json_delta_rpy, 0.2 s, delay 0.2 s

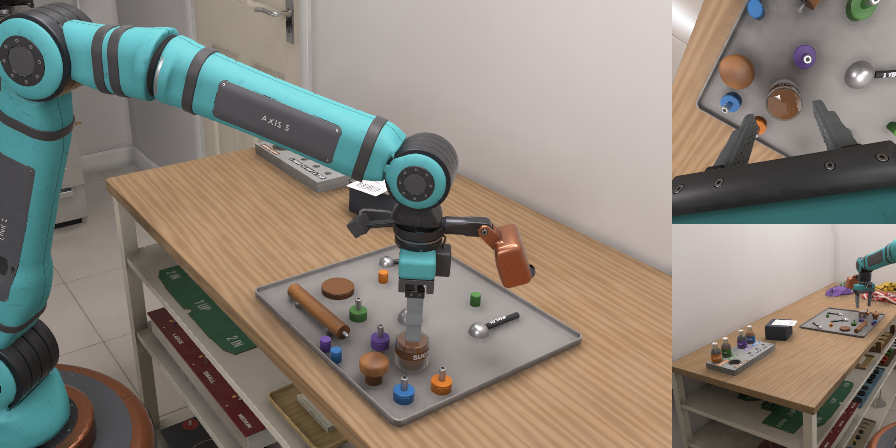R 663 -412 82, 0 0 -100, 41 91 0, 66. Base. Camera 275 -1255 680, 28 86 -44, 95 -30 0

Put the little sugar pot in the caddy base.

{"arm": {"position": {"x": 0.9, "y": 0.4, "z": -15.2}}}
